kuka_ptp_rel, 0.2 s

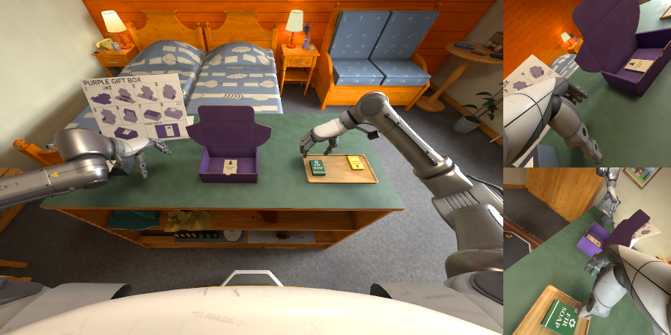R joints 35 53 -22 109 93 -85 -44, 597 -254 128, 0 1 -100, 1 100 1, 68, tips 12 9 134, 25 93 136, 7 93 136, -11 93 131. L joints 19 87 -40 133 43 -43 47, 549 355 129, 4 -2 -100, -93 35 -5, 104, tips 9 10 133, 25 -113 135, 6 -112 135, -11 -113 131. Torso joints 793. Base. Head 0 52. Camera 159 0 625, 60 0 -80, 0 -100 0

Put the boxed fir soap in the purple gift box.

R: PTP_REL {A1 -1.41, A2 0.80, A3 0.56, A4 -3.71, A5 0.69, A6 0.02, A7 -5.10}
R: GRIP(68.3)
